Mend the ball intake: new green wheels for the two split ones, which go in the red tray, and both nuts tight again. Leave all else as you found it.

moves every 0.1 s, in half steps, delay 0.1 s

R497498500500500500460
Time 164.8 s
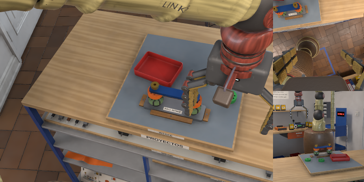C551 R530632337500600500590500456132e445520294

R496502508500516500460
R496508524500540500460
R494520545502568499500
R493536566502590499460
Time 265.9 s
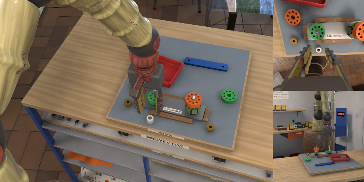C551 R490697392500600500594500467040e461543337

R500512493
hold
hold
hold
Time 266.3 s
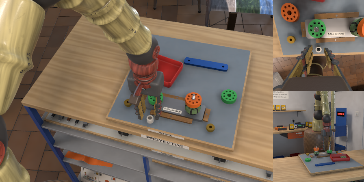C551 R489700391500600500594500467038e461544338

R500510497
R502524499
R500530497
R502524499501500502477
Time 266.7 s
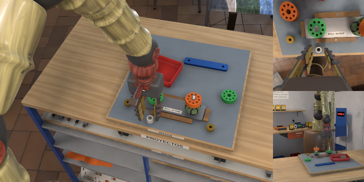C551 R489703390500600500594500467038e462546340

R500512497
R500504497
hold
hold
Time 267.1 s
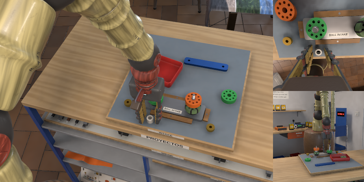C551 R489706391499600500594501467038e464548342

hold
hold
hold
hold
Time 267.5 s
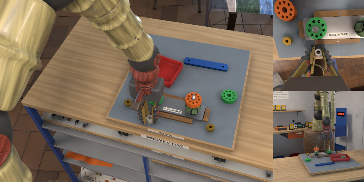C551 R489706391500600500594500467021e464548342

R500486497500500500493
R500468497500500500504
R502434503
R505404509
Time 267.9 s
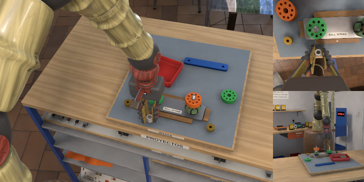C551 R489704391500600500594500467020e463546340

R511386527
R517390545
R523416563
R524448567
